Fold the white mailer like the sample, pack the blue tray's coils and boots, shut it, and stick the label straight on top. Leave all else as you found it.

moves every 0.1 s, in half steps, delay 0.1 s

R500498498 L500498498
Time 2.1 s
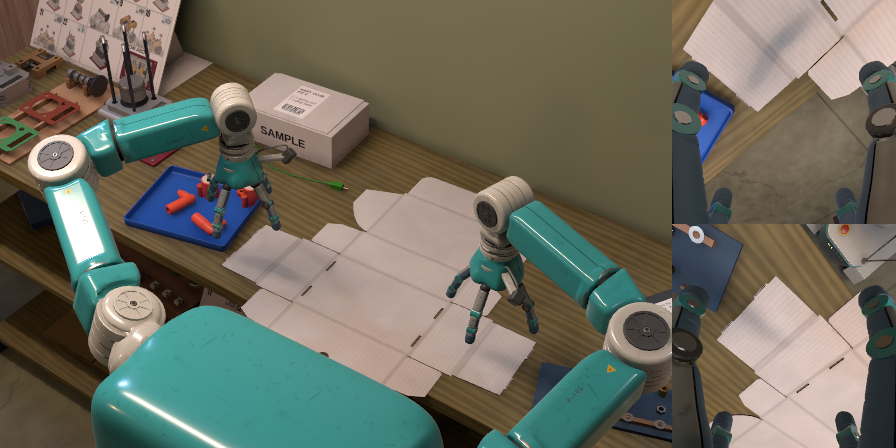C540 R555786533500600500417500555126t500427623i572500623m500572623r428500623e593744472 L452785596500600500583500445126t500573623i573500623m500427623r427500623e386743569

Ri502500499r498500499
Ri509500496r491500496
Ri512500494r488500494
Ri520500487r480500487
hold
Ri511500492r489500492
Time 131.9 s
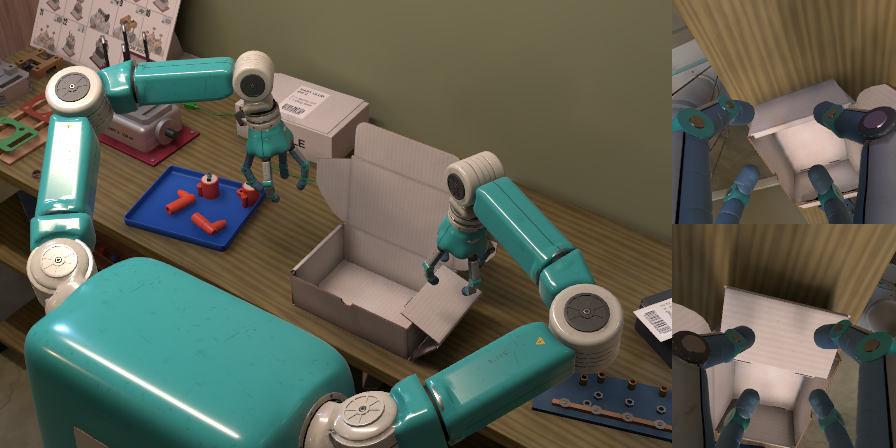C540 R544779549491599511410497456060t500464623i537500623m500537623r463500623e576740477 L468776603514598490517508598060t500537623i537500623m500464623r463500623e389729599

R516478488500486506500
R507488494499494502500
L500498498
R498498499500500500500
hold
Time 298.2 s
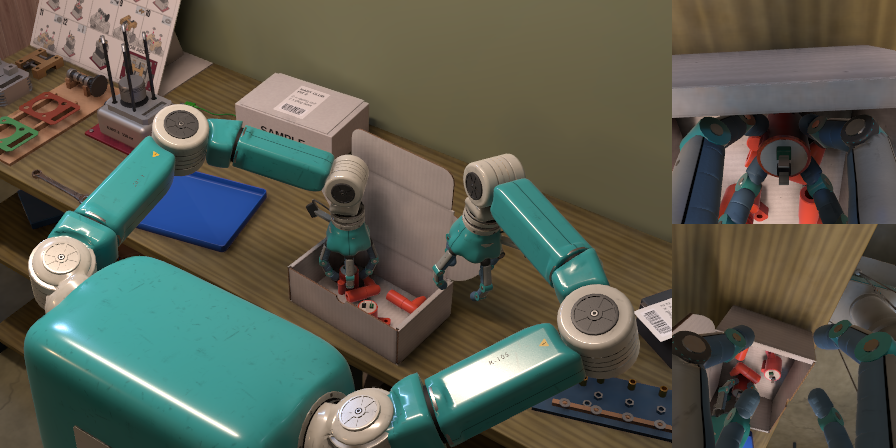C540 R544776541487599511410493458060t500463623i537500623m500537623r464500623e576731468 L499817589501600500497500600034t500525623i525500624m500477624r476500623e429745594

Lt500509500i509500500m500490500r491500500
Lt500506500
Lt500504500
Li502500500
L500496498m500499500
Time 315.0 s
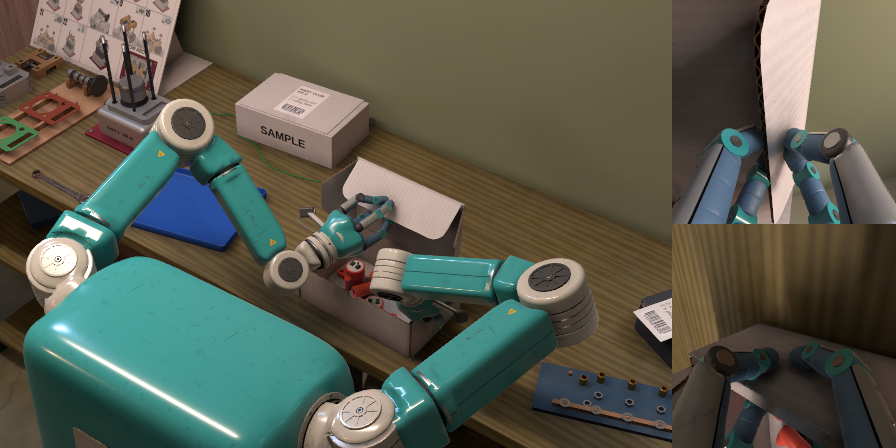C540 R536811559537581546409541501014t500485623i515500623m500512623r486500623e569742492 L515775586579485559451427548009t500510623i512500624m500487625r491500624e429738592

Rt500496500i504500500m500504500r496500500 L489470488468500527500t500503500i504500500m500497499r496500500e465446499
Rt500487500i514500500m500516500r486500500 L491464490468500527500t500512500i512500500m500489498r485500499e462440495
Rt500483501i519500500m500525499r480500500 L491462490469500524500t500523499i519500499m500482498r479500499e463442491
Ri515500500m500520499r484500500 L491462488471500524500t500528498i519500499m500481499r479500499
R498494499m500510500 L488460486475500523500t500524497i513500500m500487500r486500500
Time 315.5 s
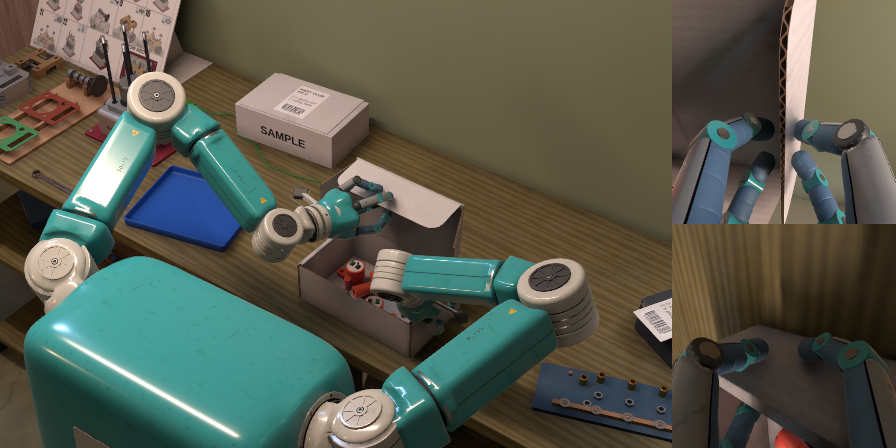C540 R536812559537581545409541501047t500470623i529500623m500530623r471500623e569742492 L513768583578521559466435568039t500528623i525500623m500475623r476500623e419723591

R497492497m500502501 L485460483476500520500t500505500
R494478491m500499501 L480464478479500516500t500495502
R487460483 L472468478483502513500
R483438473500496500500 L456478490484508512500t500496501
R487426464499494502500 L440488509486512512500
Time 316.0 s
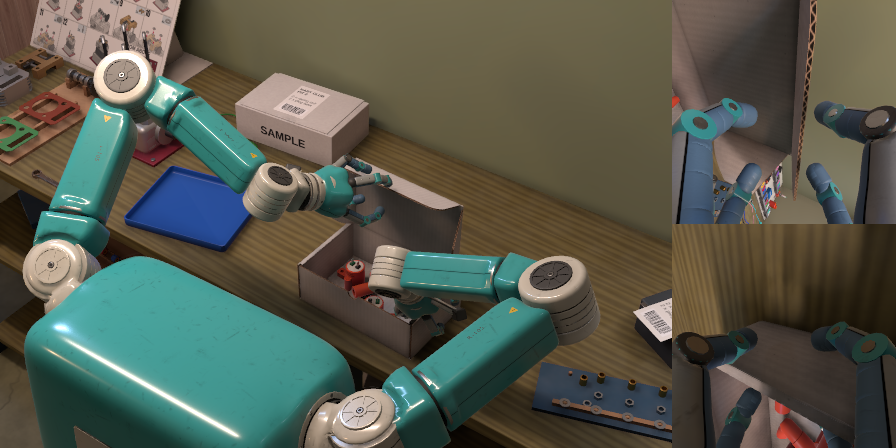C540 R535806556537581546409541500056t500466623i535500623m500535623r465500623e569737489 L507760578574544552477445580057t500536623i534500623m500465623r466500623e408714589

R504426458500486508500 L427500531485516514500
R525434452500476515500 L419508547484520517500e372512516
R546444451499468521500 L414512552481522515500e368520506
R559450454500462525500 L415514556481524515500e375524496
R562458468500460525500 L427518562482524517500
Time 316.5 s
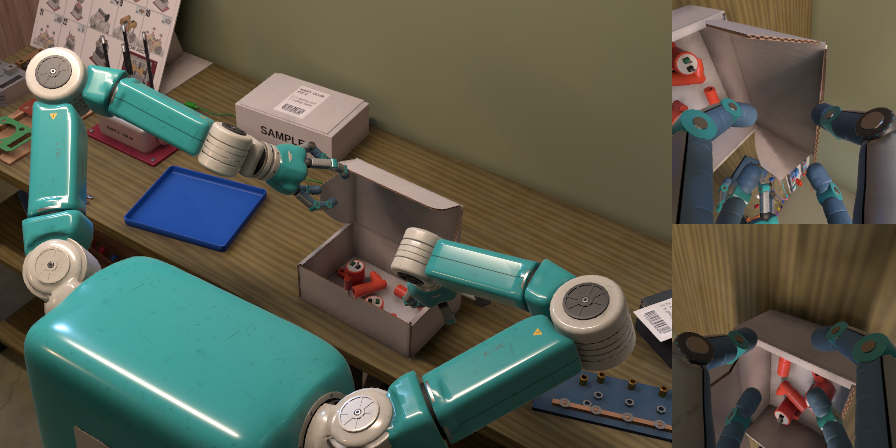C540 R539790546520584550406532484056t500466623i535500623m500535623r465500623e576731467 L489762587574559533495456590056t500535623i535500623m500465623r466500623e382716592

R561462487502460524500 L443520568480524517500
R558464508502460524500 L458528579478526518500e465554517
R554466526502460524500 L474532587478530518500
R548470544501464522500 L501532584478530518500
R542476553501468518500 L529526573479528516500
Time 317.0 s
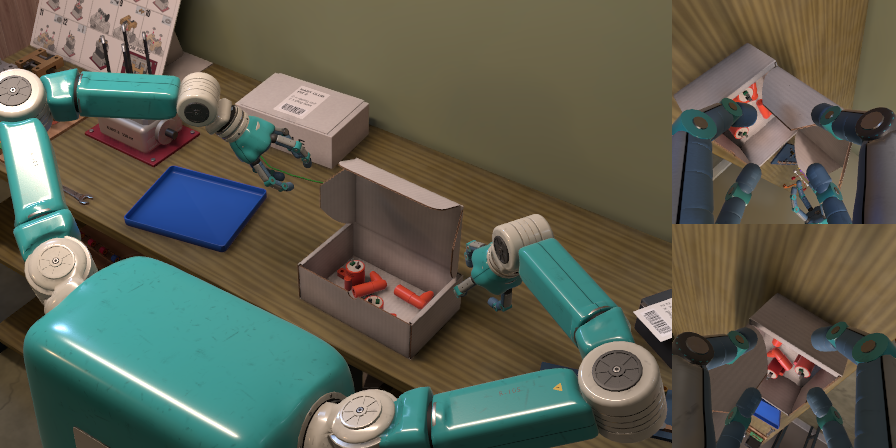C540 R555779546478583551415509449056t500466623i535500623m500535623r465500623e580736449 L474770609566575499526479594056t500535623i535500623m500465623r466500623e370730596

R531482564501478512500e501514570 L552520559483522515500
R522486571501488506500e495506578 L565514552486518512500
R513488561 L555506538489512507500
R506492542500500500500 L537504524493508504500
R501494520 L517498510
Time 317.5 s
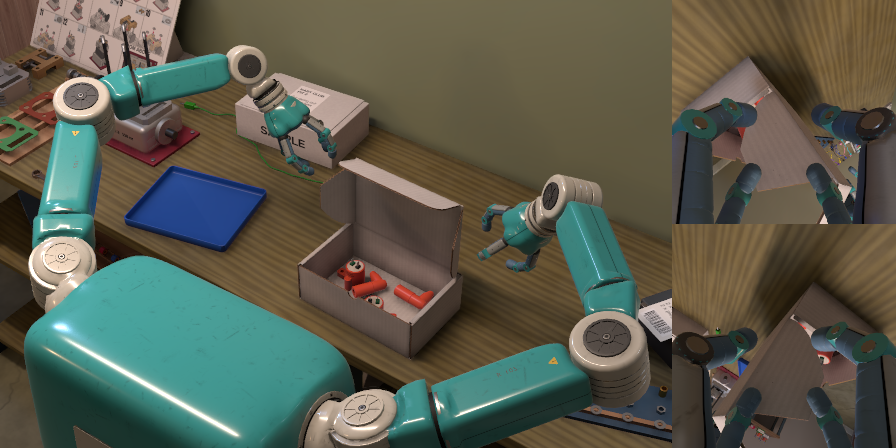C540 R562775563464581547422502437056t500466623i535500623m500535623r465500623e579739466 L487775622555580476544497590056t500535623i535500623m500465623r466500623e394738602

hold
hold
hold
hold
hold
R495496503 L505496495500500502500
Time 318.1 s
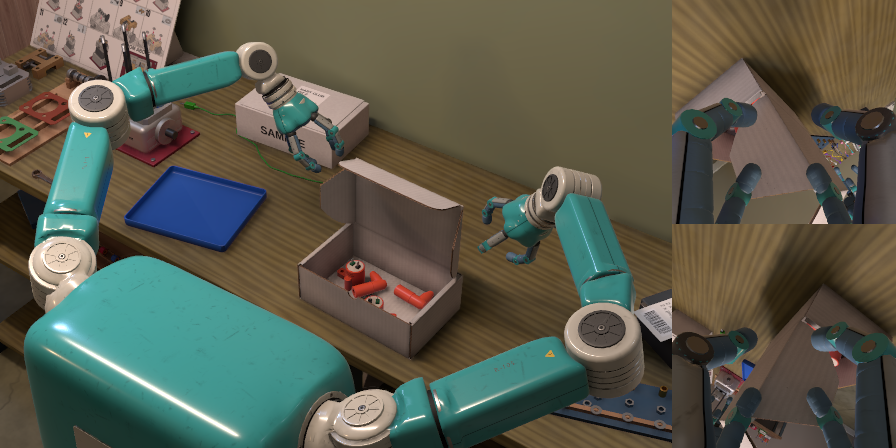C540 R562775564465581547422503437056t500466623i535500623m500535623r465500623e579739467 L488775623555580476544497590056t500535623i535500623m500465623r466500623e395738602

R490496511498500500500 L512496491
R482498519 L523498484499498502500
R475498525499498502500 L528498479
R471496526499498502500 L531496474498500500500e526492496
R470496522 L530496472498500500500
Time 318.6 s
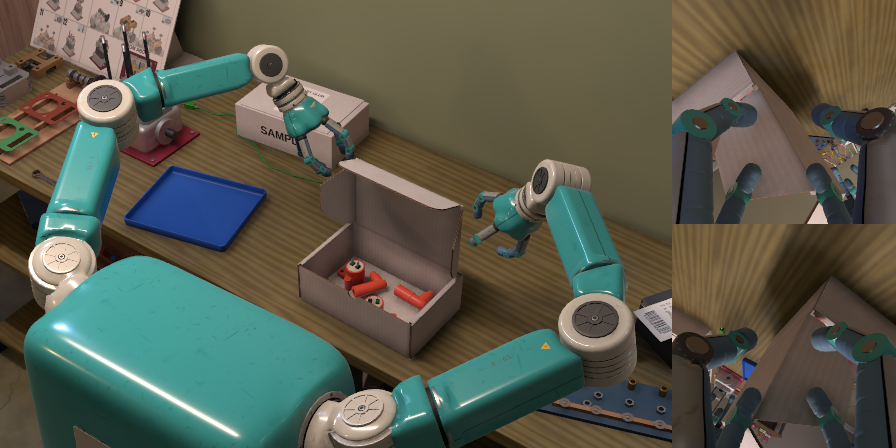C540 R557775570463581546423500436056t500466623i535500623m500535623r465500623e577739473 L495775619553581475544499590056t500535623i535500623m500465623r466500623e400737601

R470498512501500498500 L523498469500498500500
R468498504503500497500 L513498470501498498500
R467498494507500496500 L502498468507500494500
R469500485510500491500e504490476 L495498464510500491500
R469504475514500488500e505484464 L484502463514500490500
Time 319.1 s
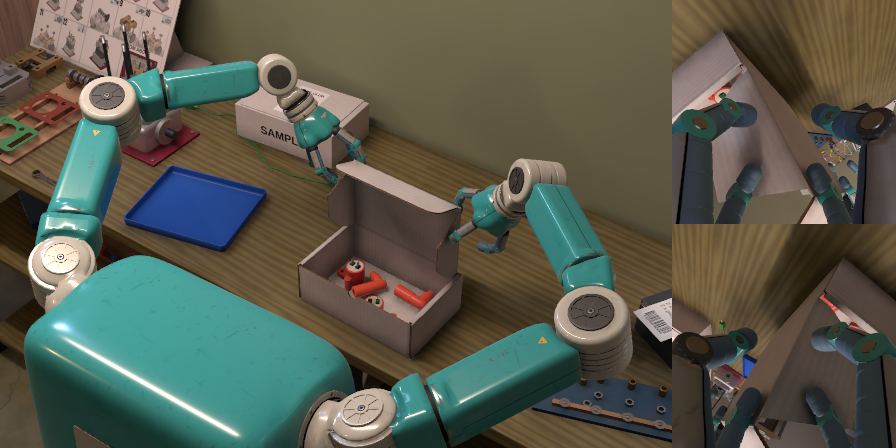C540 R549775570466580549423507437055t500466623i535500623m500534623r465500623e577737472 L498776611556580479543494590055t500535623i535500623m500466623r466500623e398735601

R469506467517500485500 L476504463517500487500e448482497
R470510464521500484500m500502500 L472508462519500485500e441482494
R470512462521500484500r500500501 L469512460520500483500e443486494
R472516464521500484500 L472518462520500483500m500498501e449488492
R473520466521500484500m500502500 L472522464521500484500
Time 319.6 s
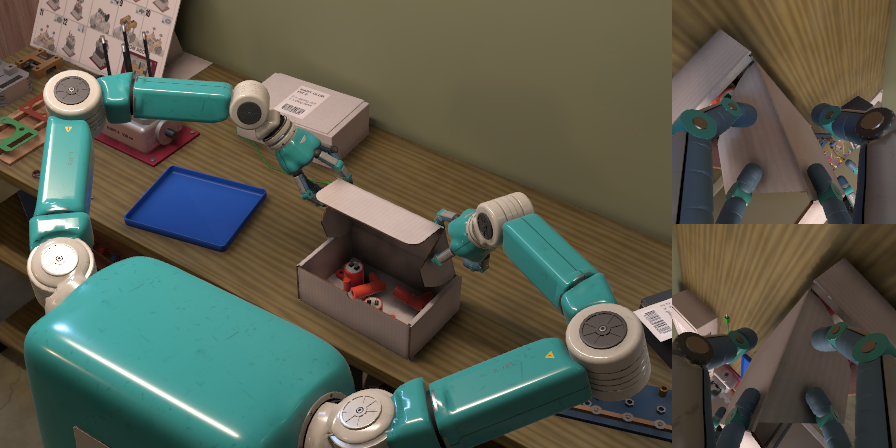C540 R542779562477574564425529440055t500466623i535500623m500534623r465500623e579734460 L491779602567573493540472587055t500535623i535500623m500466623r465500623e384731599

R475526467520500483500 L473526466521500484500
R476528469518500483500m500502501 L473528468521500484500m500498500
R479530472519500485500m500502501 L476530471519500485500
R481530474519500485500 L479530474519500485500
R484528479517500487500r502500499 L482530478517500487500
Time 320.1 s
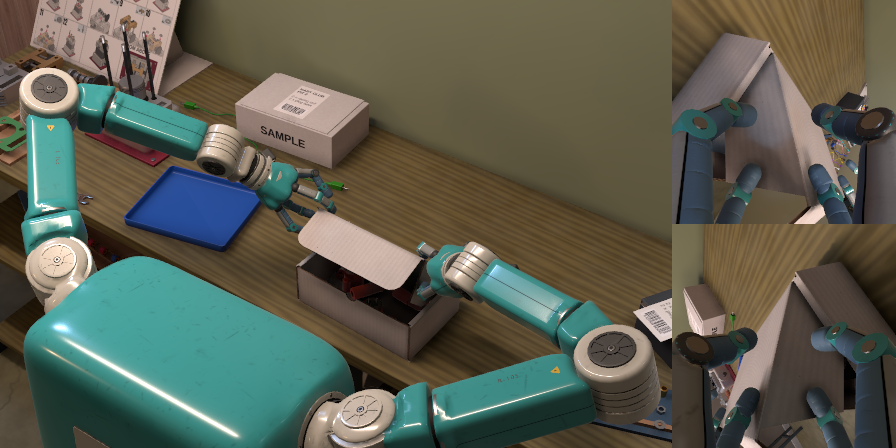C540 R536787554487564576431550447056t500466623i535500623m500535623r464500624e581737454 L485787594577563506535450580056t500535623i535500623m500465623r464500623e375730598

R487524483516500488500 L485526483516500488500r502500500
R493516487510500491500 L489518490512500491500
R494508493507500494500 L494510493507500494500
R497502497r502500500 L497504497503500497500
hold
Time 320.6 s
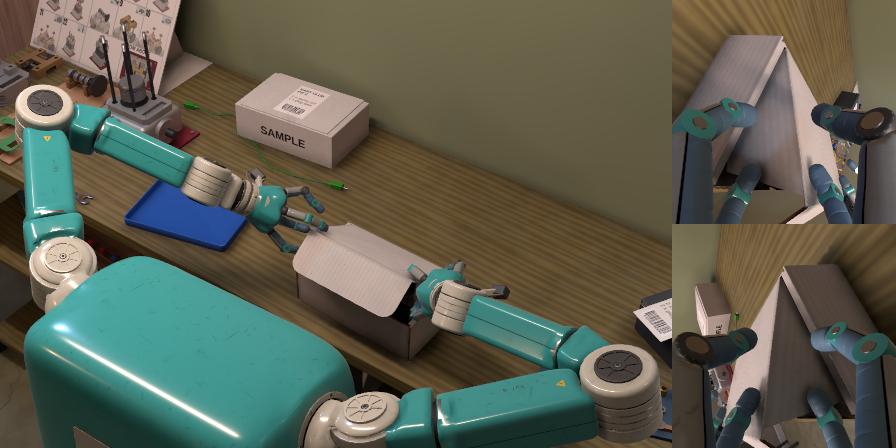C540 R534791551491557581435558452057t500466623i535500623m500536624r465500623e582743453 L483792591582557511531441575057t500535623i535500623m500465623r464500623e372739600

R500498498 Lr503500500
Rm500500499
Lt500504500i505500500m500495500r498500500
R506492499 L499492504t500508500i508500500m500490500r493500499
R514484499497500503500m500499500 L497486511497500503500t500507500m500489500r492500499
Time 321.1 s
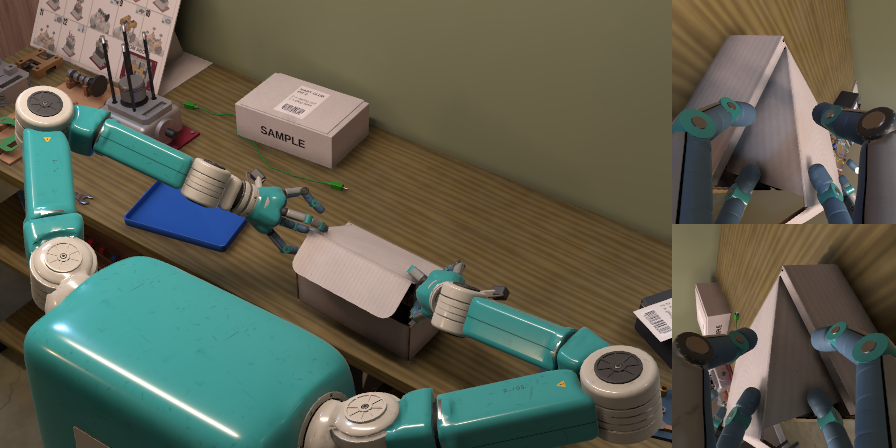C540 R534791551491558581435558452057t500466623i535500623m500535623r465500623e582743452 L483792592582557511531441575064t500539623i538500623m500461623r462500623e372739600

R526474498493500506500 L493476520493500506500m500491500r493500499
R538466497489500507500 L489468532492500508500r497500500
R547466497488500509500 L487466538490500509500m500499500
R549468496488500509500 L486466543490498509500m500503500r502500500
R551470498486502512500r499500500 L486466545490498509500m500504500r502500500
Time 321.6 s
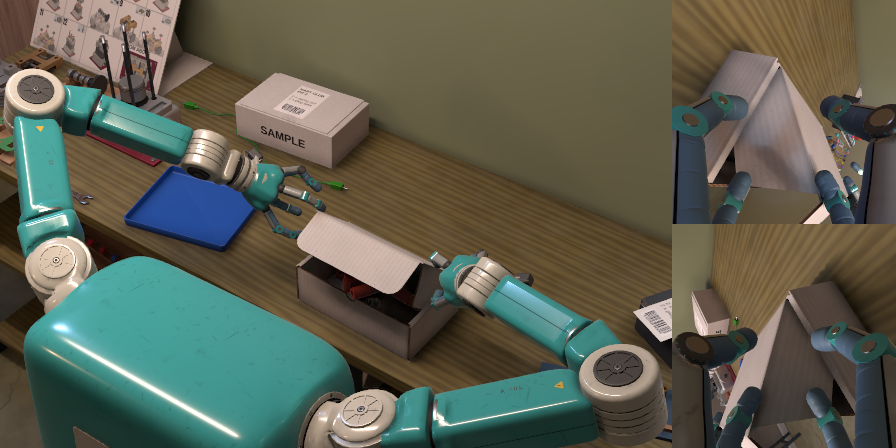C540 R545784551487564576431549447056t500466623i535500623m500535623r466500623e580735445 L480785601577563506534450579075t500543623i542500623m500454623r456500623e371726595

R553476514481508515500 L487462540487496516500
R555482530474514519500 L492456533484492525500
R549492547469518524500 L506452515481486532500
R540500562468522527500e493492588 L516450498480482536500
R534504570465526525500e487496604 L522448490481478540500
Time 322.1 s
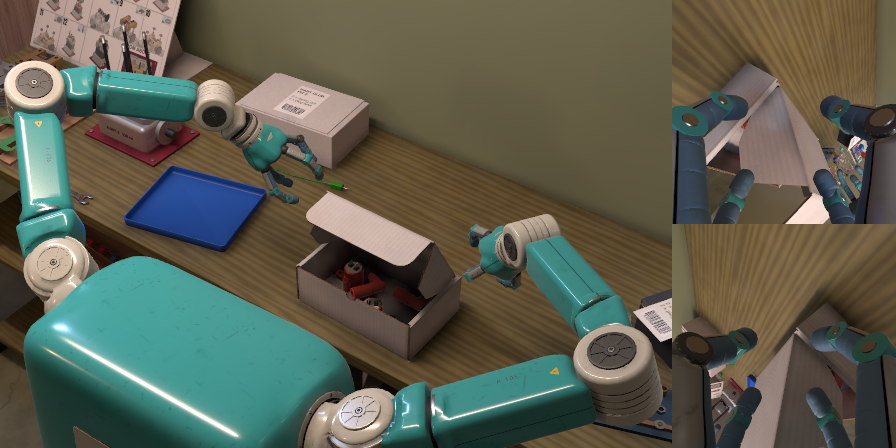C540 R558781560482578560417521449056t500466623i535500623m500535623r465500623e579733457 L479774607560580502535471589072t500543623i542500623m500457623r457500623e377721594

R530504571465526525500e481504606 L522450490484478541500
R514516571469524524500 L524452488484478541500
R494524574472522521500 L527454485483478539500
R468534576476522518500 L535460477482478535500
R451540576477520516500 L548468467482476533500
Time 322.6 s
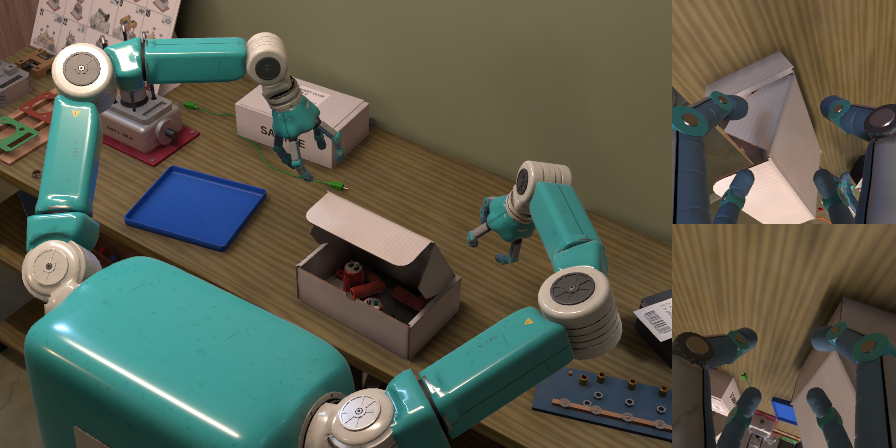C540 R559787580475588540407489466056t500466623i535500623m500535623r465500623e571737486 L486762604528596497520498598072t500543623i542500623m500457623r457500623e401712589

R445544576479520516500 L563478453483472529500e614492463
R443544576481518515500 L574486442486472526500e616500454
R446542563484514512500 L576488440487472524500e615516450
R451538550488510509500 L572490443486474520500
R460532531493506506500 L555492455489480515500
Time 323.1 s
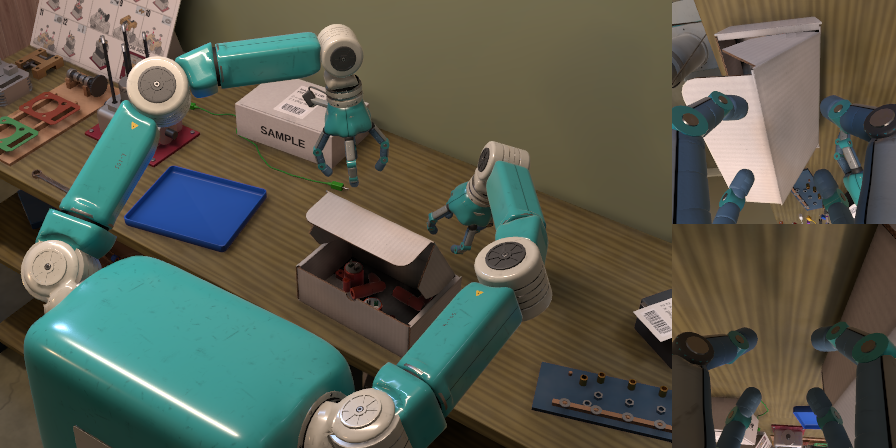C540 R544800598468590529405472483056t500466623i535500623m500535623r465500623e553748511 L505758589506599487493514599072t500543623i542500623m500457623r457500623e432714577

R464526519 L536494470492486510500
R468524512 L517496485
R469522510500500500500
R475516506
R483510504
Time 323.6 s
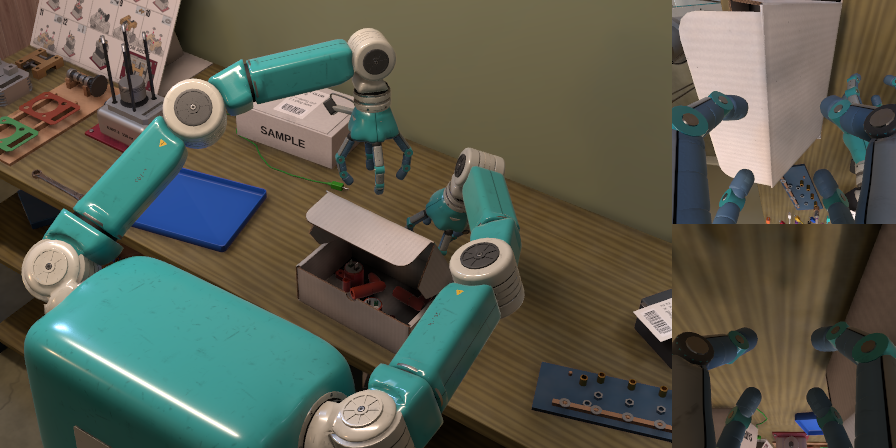C540 R535807602467590528406471484056t500466623i535500623m500535623r465500623e548753515 L510758586503599484486517598072t500543623i542500623m500457623r457500623e440718573

R492504500
L498496499500498500500
hold
L500496498500500500500
hold
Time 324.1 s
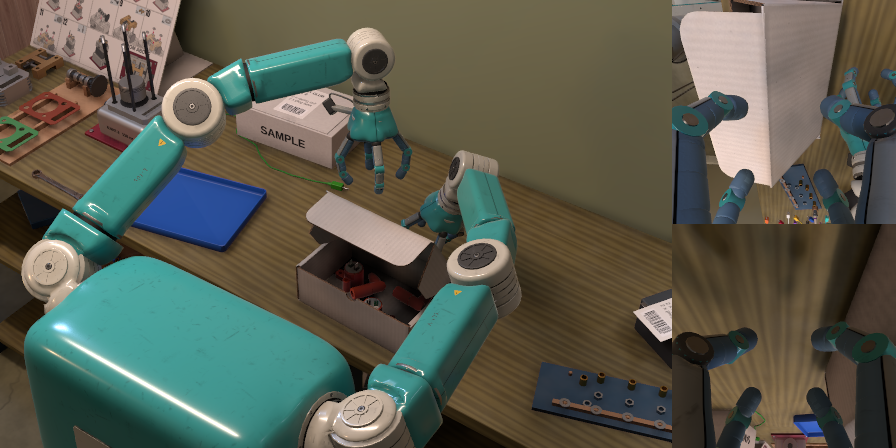C540 R535808602467590528406471484056t500466623i535500623m500535623r465500623e548753515 L510757585503599483486517598072t500543623i542500623m500457623r457500623e440718573

hold
L501502496
L502508491500500502500
L504516484499502504500
L505524480498502507500
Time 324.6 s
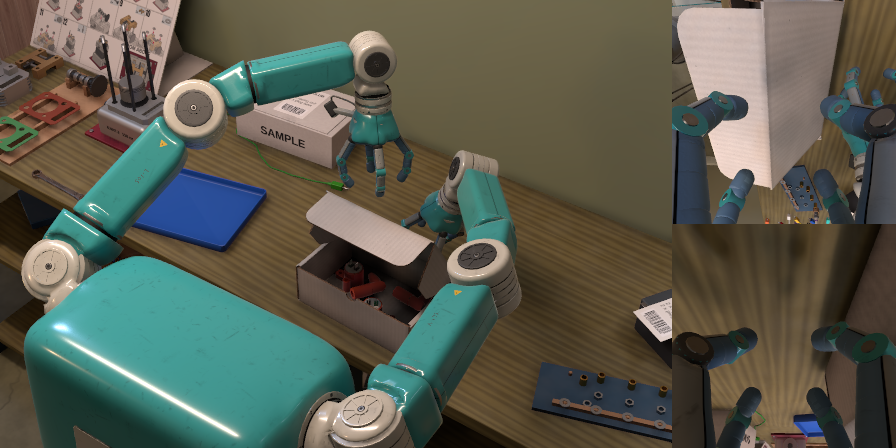C540 R535808602467590528406471484056t500466623i535500623m500535623r465500623e548753515 L511760584501599483486517598072t500543623i542500623m500457623r457500623e441719573

L507528478498502509500
L506528476500502506500
L504528474503502503500
L496526474507500502500
L489524474513500501500
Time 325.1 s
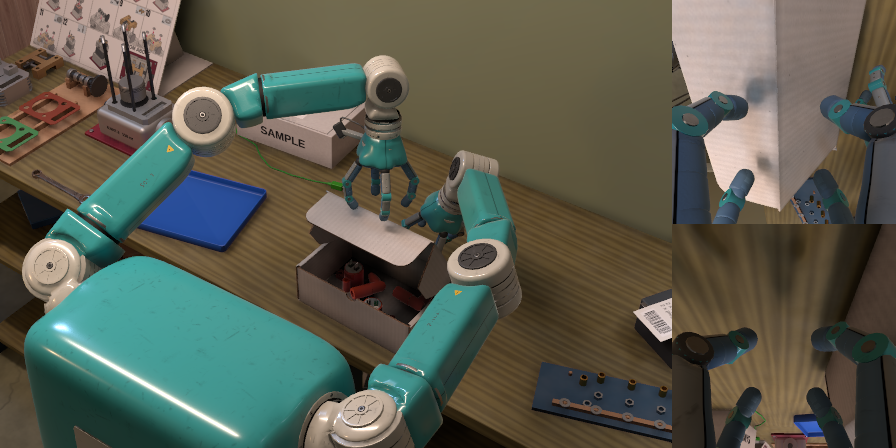C540 R535808602467590528406471484056t500466623i535500623m500535623r465500623e548753515 L512768578496599485487515598072t500543623i542500623m500457623r457500623e443721572

L483522473518502498500
L481520474521502493500
L483520475524500488500
L487522481527500483500
L488522486528500481500e468458487
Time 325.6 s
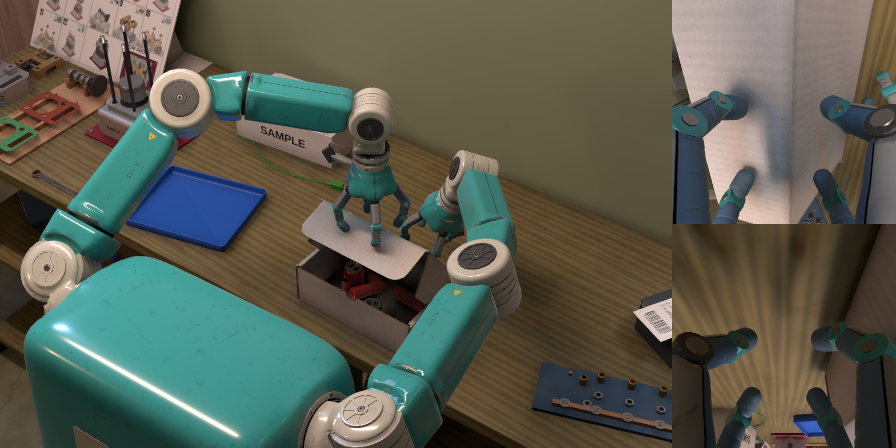C540 R535808602467590528406471484056t500466623i535500623m500535623r465500623e548753515 L508775573504600505488495599072t500543623i543500623m500457623r457500623e434711573

L491524490528500479500e472458480
L493528489526500479500
L494532493522500480500
L497536495520500483500
L497538497517500485500
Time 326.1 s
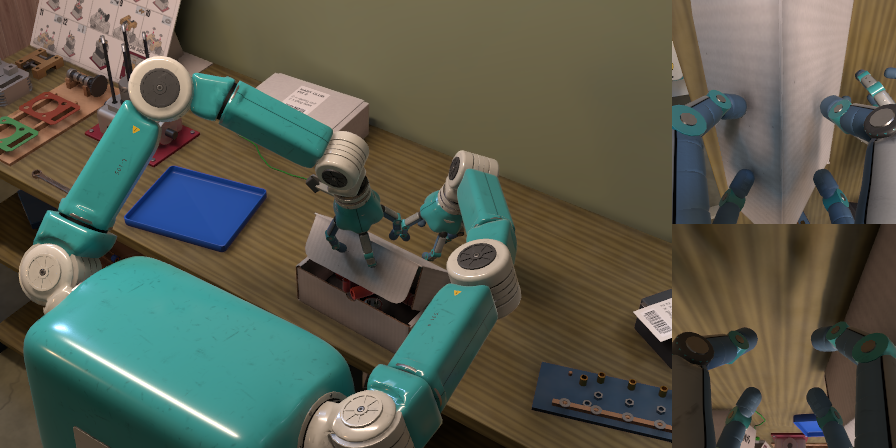C540 R535808602467590528406471484056t500466623i535500623m500535623r465500623e548753515 L507783571522594528485475596072t500543623i544500623m500457623r457500623e430703567

L497540497516500488500
L494538493519500485500m500501500e519482454
L491536488522500482500i498500500e523476436
L486530485526500481500e524482438
L485526483524500482500e525494452
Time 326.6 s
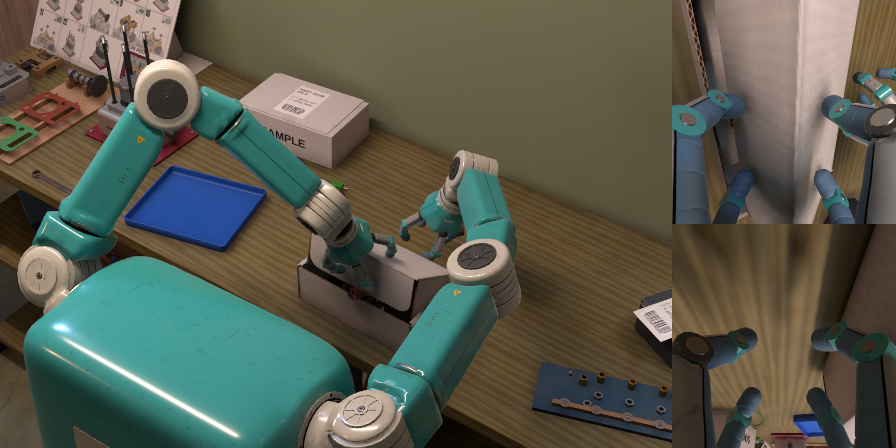C540 R535808602467590528406471484056t500466623i535500623m500535623r465500623e548753515 L505792569535582545480459589073t500543623i544500623m500457623r456500623e435699555

L488518486519500485500t500499500i498500500e520502472
L491508490512500489500e512506491
L496502493507500494500t500495500i493500500m500506500r507500500e506504499
Lt500493499i490500499m500510499r510500499
L500498498t500493499
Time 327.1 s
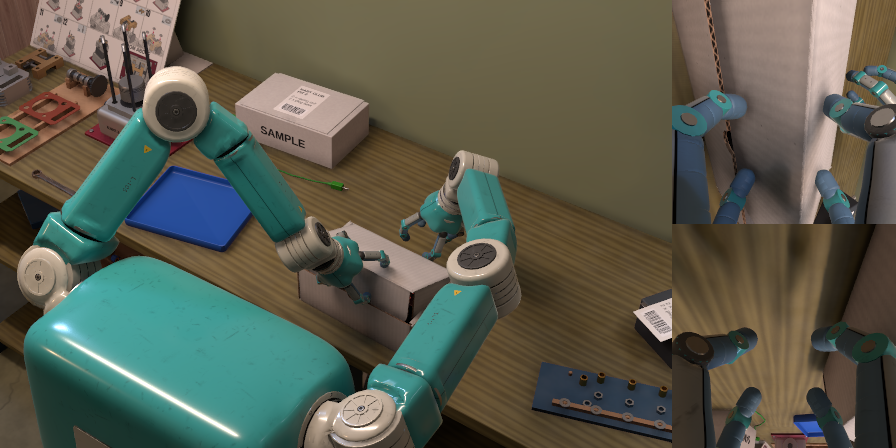C540 R535808602467590528406471484056t500466623i535500623m500535623r465500623e548753515 L504795567541574553477452585071t500543623i542500623m500458623r457500623e438699551

Lt500493499i491500499m500509499r510500499
hold
hold
L500496500496500501500i496500499m500503499r506500499
L500496500493500506500t500499500i499500500m500501500r504500500
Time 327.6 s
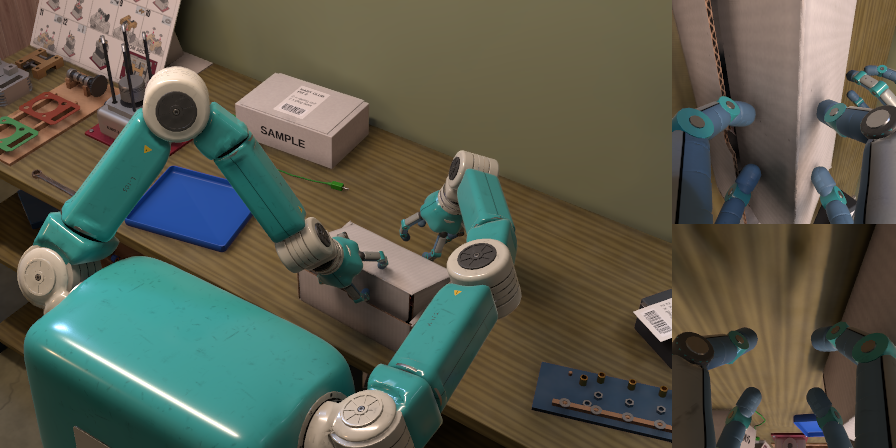C540 R535808602467590528406471484056t500466623i535500623m500535623r465500623e548753515 L504795567541575552477453585060t500538623i536500623m500465623r461500623e438699552

L500494500486500512500i501500500m500499500r502500500
L500492500480500517500t500501500i502500500m500498500r501500500
R502496500 L502490501474500521500i502500500m500498500r500500499
R506494500 L502488501470500522500t500501500i502500500m500498500r499500500
R514488499502502500500 L502488501469500524500t500501500
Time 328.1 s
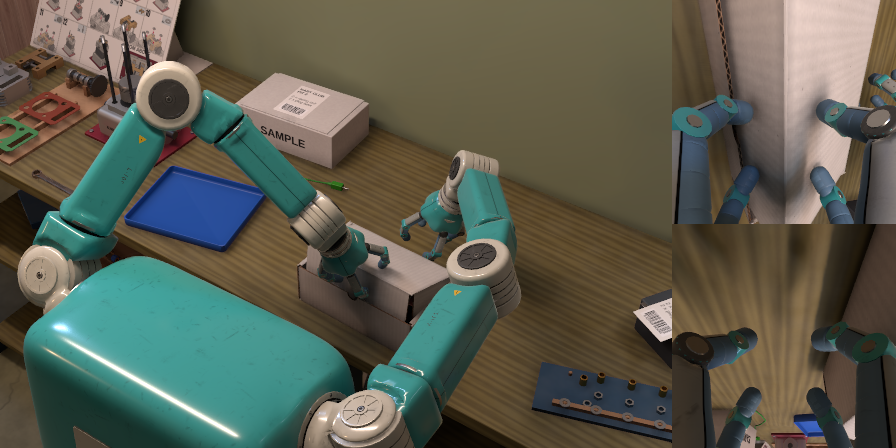C540 R535807602467590528406471484056t500466623i535500623m500535623r465500623e548753515 L504794567528589536483468593063t500539623i538500623m500463623r461500623e433702562

R521480493503502497500e514482490 L500488500471500524500t500503500i505500500m500495500r496500500
R534468481e526476479 L500494498472502521500r497500500
R546458468e537472468 L497502495474502521500
R556452453e547466457 L495514495476500520500
R562444441e553462448 L496522493478500518500
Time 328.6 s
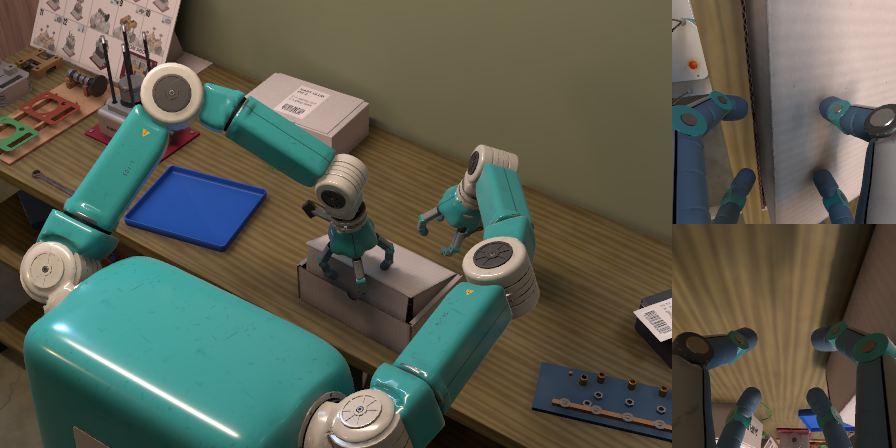C540 R546799596469590530405472485056t500466623i535500623m500535623r465500623e556746508 L503794566509599511487490599070t500542623i542500623m500458623r457500623e434712574

R559442438499498502500e545464450 L496526491478500518500r500500501
R557444440497498503500e537474451 L494528493480502517500
R546456453e527482467 L495524497485502514500
R531470467e516486475 L498518499490500509500
R514482482 L497514497
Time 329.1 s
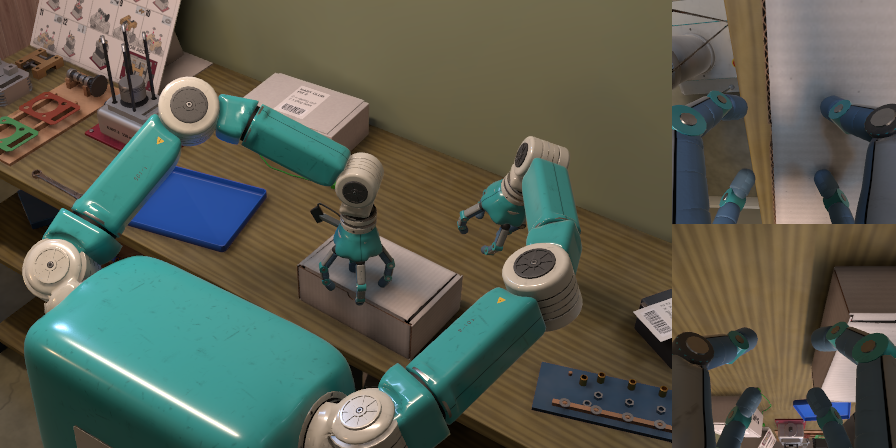C540 R559787583467590528406471484056t500466623i535500623m500535623r465500623e565739496 L502801565496600494488505599071t500543623i543500623m500458623r456500623e437722579

L498512499
R500496498 L500508498r502500500
L500508498
hold
L498508499499500502500t500500501
hold
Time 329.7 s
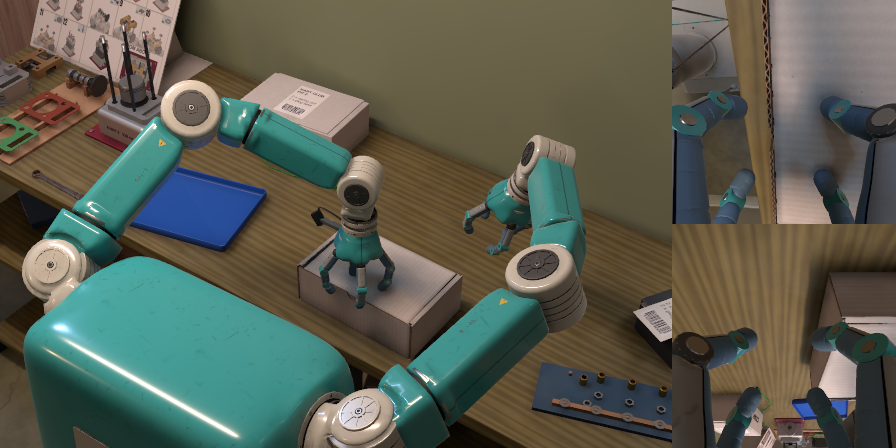C540 R560786582467590528406471484056t500466623i535500623m500535623r465500623e565739496 L502802565496600494488505599071t500542623i543500623m500458623r457500623e438722579

Lr502500500
hold
Rt500497501i505500501m500503501r495500501
Rt500486503i521500503m500514503r478500502 Lt500501501
Rt500475503i539500498m500527503r455500496
Rt500471499i548500489m500532499r447500486
Rt500476497i537500486m500525497r465500487 Lr502500501
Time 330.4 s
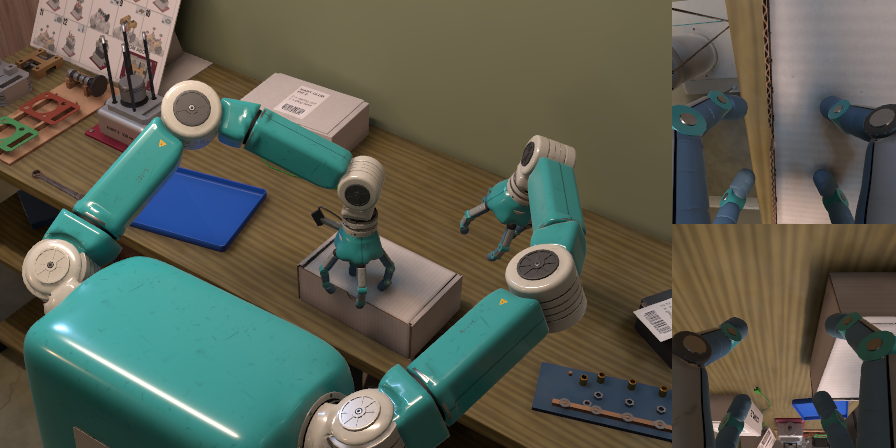C540 R560786582467590528406471484094t500446627i562500625m500554627r434500625e565739496 L502802565495600495488505599071t500542623i543500623m500458623r458500623e438722578

Rt500485497i524500487r485500491
Rt500493498i512500491r495500496
Rt500498499i507500495r495500496 Lr501500500
Rt500502500m500499500r492500494 Lt500499500i498500500m500501500r503500500
R503496497498504500500t500510500m500490500 L498506499t500495500i495500501m500505501r506500500
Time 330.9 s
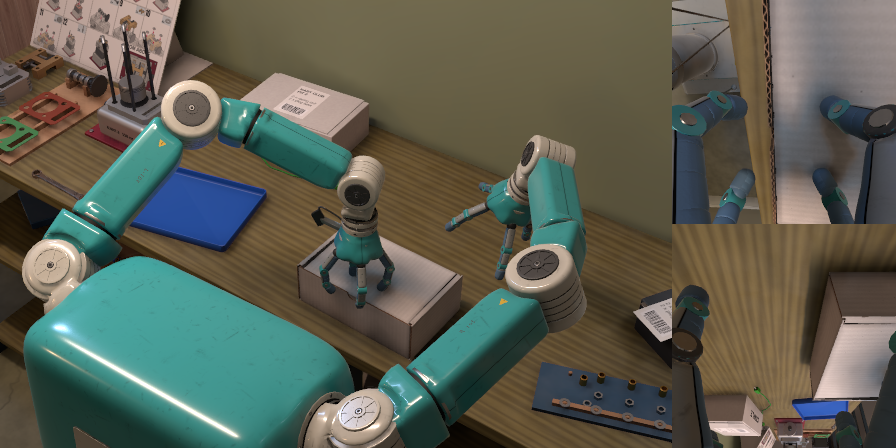C540 R560786582467590528406471484126t500427623i596500609m500572623r409500613e565739496 L502801565496600495488505599071t500542623i543500623m500458623r458500623e438722579

R507494496498512500500t500512500m500489500 L498500499r505500500
R512488491498524500500t500511499m500490499 L496490501t500495500i495500500m500505500r505500500
R519484485496536501500t500508499m500490499 L497478503500500500500t500495500i495500500m500504500r504500500e493488498
R524480482494548501500t500506500m500489500 L494466516503500497500t500491498i486500497m500514497r514500497e485480500
R530478480494556500500t500505500m500488500 L489460532505500495500t500499500i499500500m500501500r502500500e475478506
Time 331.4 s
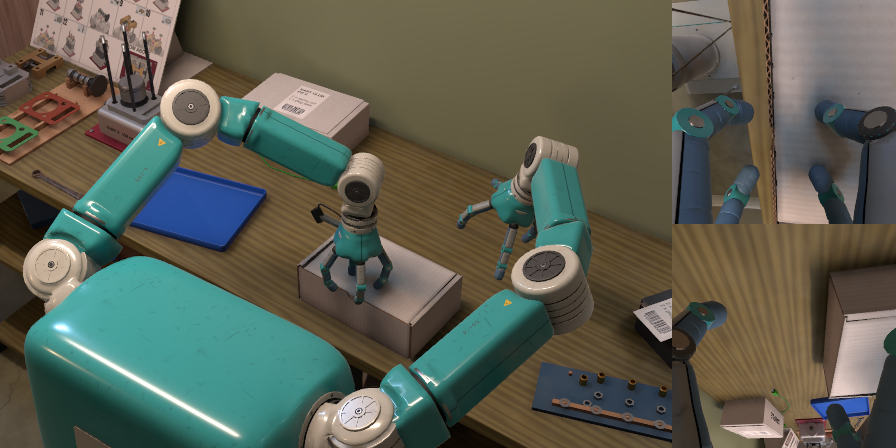C540 R563785581472591531405470501103t500442623i596500609m500558623r406500610e567736492 L502800565495600494488505599060t500537623i537500623m500463623r463500624e437721578

R532478480492560500500t500505500m500488500 L483462554508500492500t500499500i501500500m500499500e464478513
R532476480492562502500t500506500m500495500 L477464572512500491500t500502501
R532478478495564503500t500508500m500495500 L474464585516500488500
R533482477495562503500t500508500m500496500e497468478 L473466589516500488500r499500500
R534488479495562505500t500497500m500498500e494472485 L473470583516500488500
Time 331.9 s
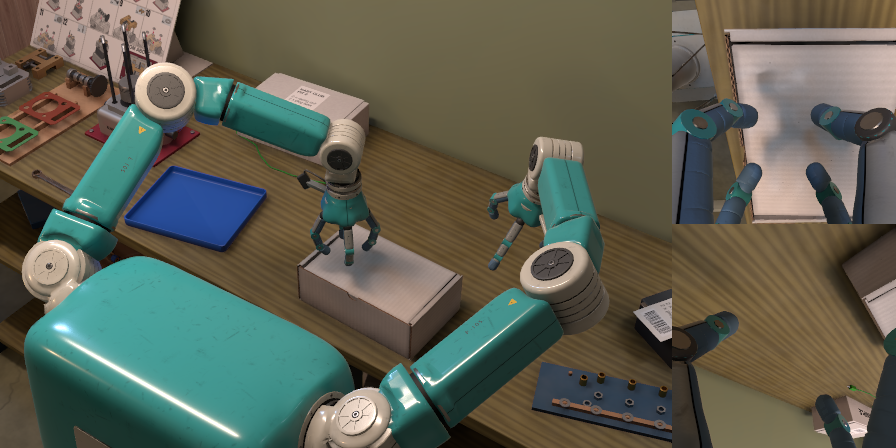C540 R573779575491593536424470558079t500453623i596500609m500544623r405500610e568726483 L496789584504600504488496599055t500535623i534500623m500466623r466500623e423715584

R534492479495562505500t500507499i499500501m500482497r500500499e493476489 L475474574514500490500
R534496479495562505500t500504500i500500499m500499500r498500498 L483480554511500493500
R532494480497562505500t500515498i499500501m500483496r499500499 L488484536507500494500
R532494480498564507500t500501500i501500499m500507501 L494490518
R534494479498564507500r497500497 L497496505
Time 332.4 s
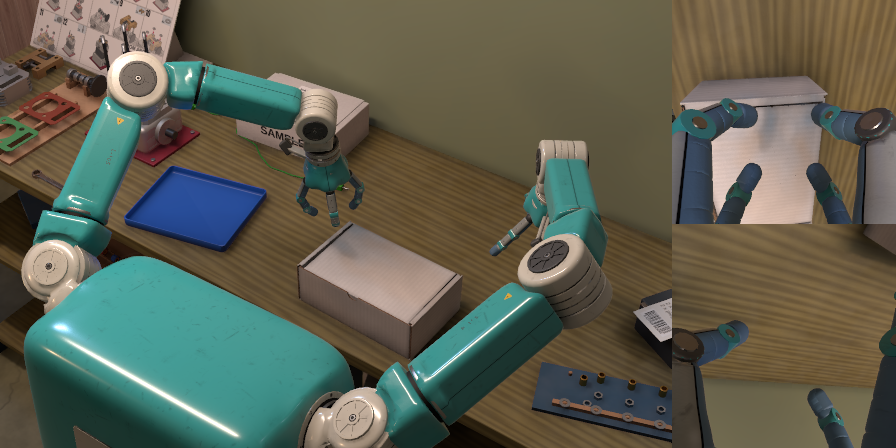C540 R582778570505594534465470589061t500460623i595500610m500534622r407500611e567722481 L492784599511599513488488598055t500535623i534500623m500466623r465500623e416714586

R534496479498562507500t500495501e490486502
R534498479500562506500e489486505
R532500480501562506500e491490504
R534502479501562506500e495496505
R534502479503562505500e499500504
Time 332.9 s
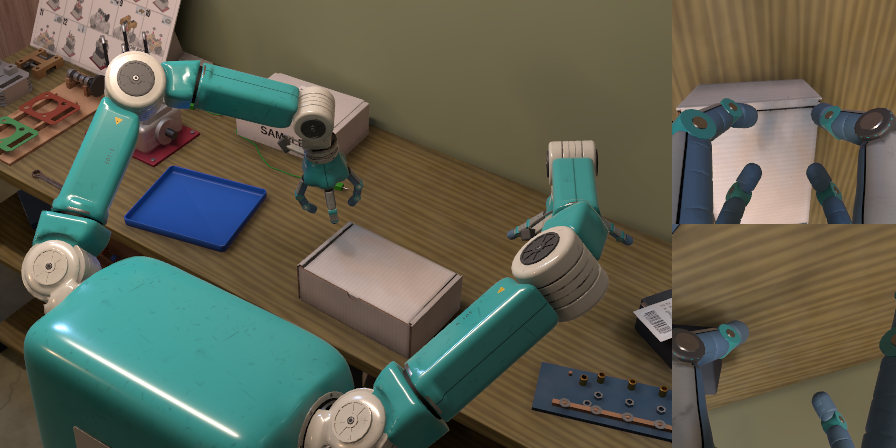C540 R593778564518595525528471591070t500458623i595500610m500541623r407500611e565718482 L491784600511598514487488598055t500535623i534500623m500466623r465500623e416714586

R534502479503562505500e504508501
R534504479504562507500
R534504479504562507500
R530504480503556505500e505514505
R525502483503548503500e506516507 L498496499
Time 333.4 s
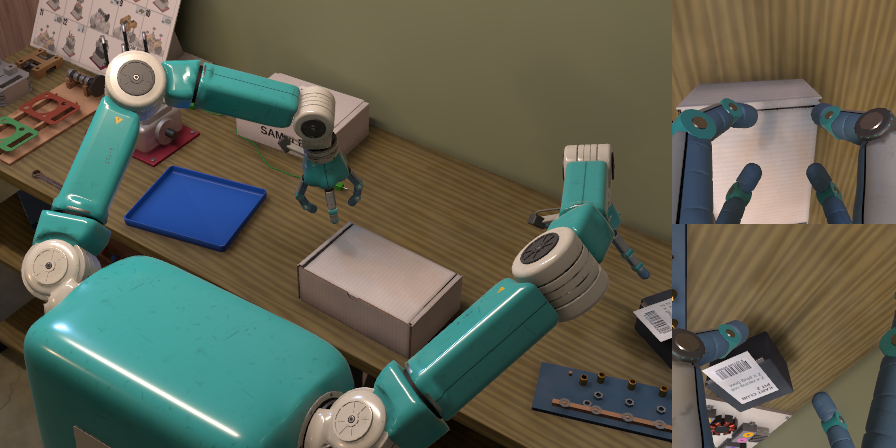C540 R603780559523596516575472560070t500458623i595500610m500541623r407500611e566721483 L492784600511598514487488598055t500535623i534500623m500466623r465500623e416714586

R519502487503538503500
R513498493502524501500
R505496495502512500500
hold
R500498498
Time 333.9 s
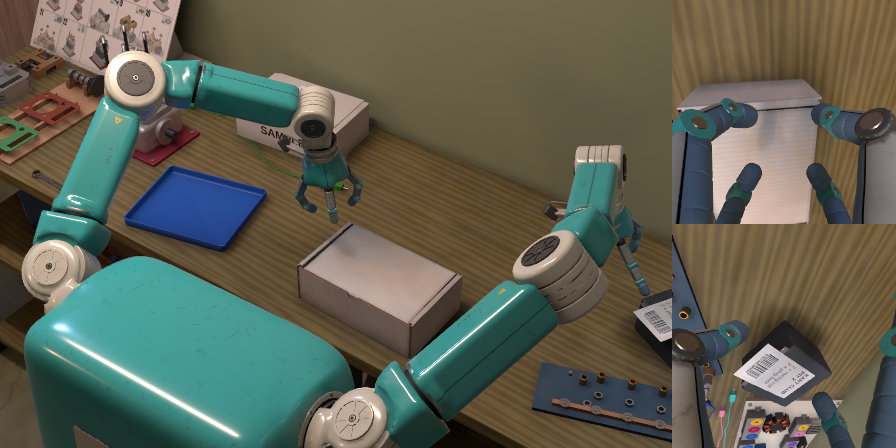C540 R607781557525596512588472539070t500458623i595500610m500541623r407500611e566722483 L491784600511598514487488598055t500535623i534500623m500466623r465500623e415714586

R500498500500500500500
hold
Rt500502500m500498500
R500502492501500498500t500510500m500490500
R504512483504500491500t500512500m500488500
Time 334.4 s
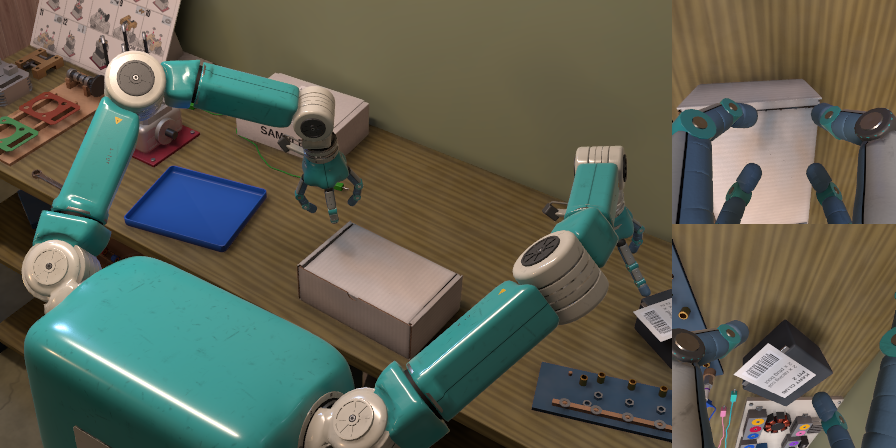C540 R607781557525596512588472538068t500459623i595500610m500541623r407500611e566722483 L491784600511598514487488598055t500535623i534500623m500466623r465500623e415714586

R511526468506502482500t500512500m500488500e519496454
R516540457510502475500t500503499i501500499m500496499e530504437
R518552448513502470500t500512496i499500500m500482494r499500499e534514430
R519554446515500467500t500504500i501500499m500495500r497500497e530518433
R519552454514500466500t500509497i501500499m500487495r498500498e526524448
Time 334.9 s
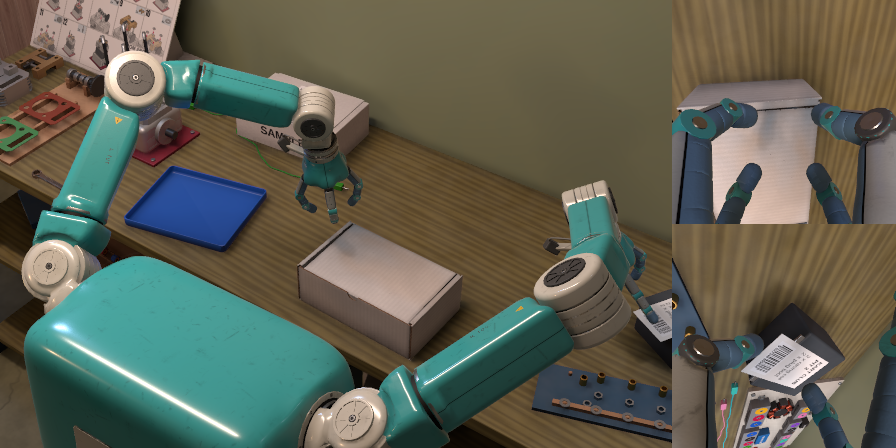C540 R611792547545587519581451534033t500476621i593500611m500522621r407500612e573724467 L491784600511598514487488598055t500535623i534500623m500466623r465500623e416714586

R518550467514500466500t500497502i503500497m500504502r497500497e522530466
R519544485515500467500t500498502i503500497
R522538499514500472500m500506503
R522528507509500479500
R520520507505500486500
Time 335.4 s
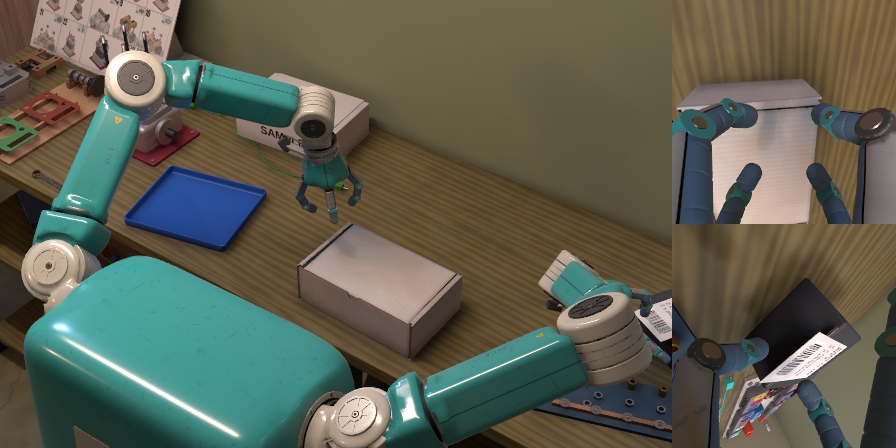C540 R617804542567568529563427526035t500476623i593500612m500524623r408500612e577731464 L491784600511598514487488598055t500535623i534500623m500466623r465500623e416714586

R518510506504500491500
R514502505
R507498502
hold
hold
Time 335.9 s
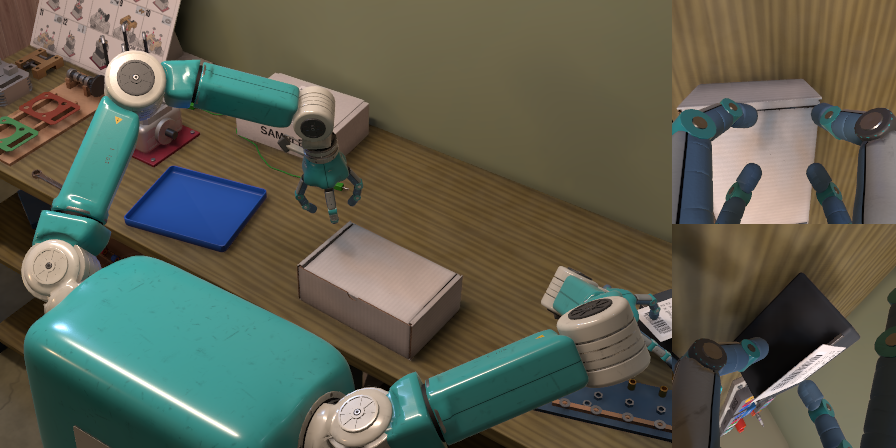C540 R621807543571564530559423524035t500476623i593500612m500524623r408500612e578734466 L491784600511598514487488598055t500535623i534500623m500466623r465500623e416714586

R502496500t500503500m500499500r496500496
R504498501t500506500m500495500
R507498502t500506500
R509498502t500506500m500495500
R509498502t500506500m500495500
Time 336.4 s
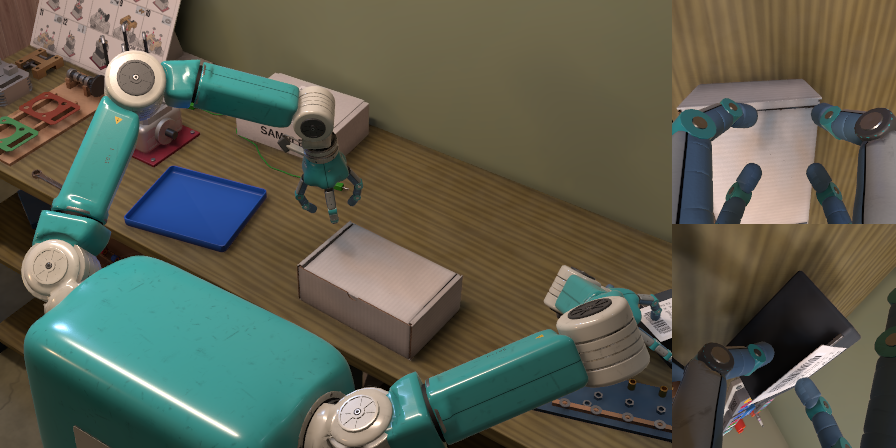C540 R623807544571564530559423524026t500481624i593500612m500521623r408500612e578734467 L491784600511598514487488598055t500535623i534500623m500466623r465500623e416714586

R507500502t500506500m500495500
R504498501t500506500m500495500
Rt500506500m500495500
R501496498t500506500m500495500
Rt500506500m500499500
